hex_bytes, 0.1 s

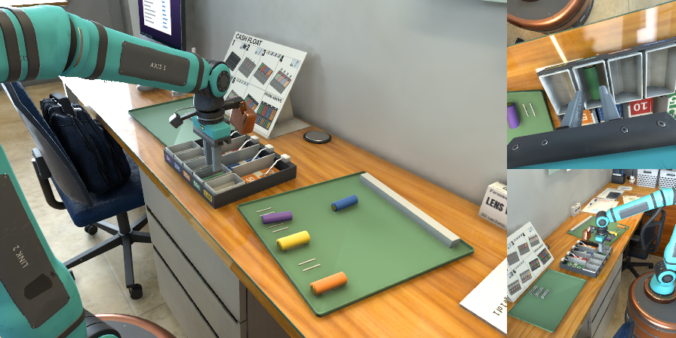R -104 487 870, 0 100 0, -57 0 82, 27. Camera 561, 0 50 87, 100 0 0

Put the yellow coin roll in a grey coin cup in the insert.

7DD6E37F17FE7FF819C17
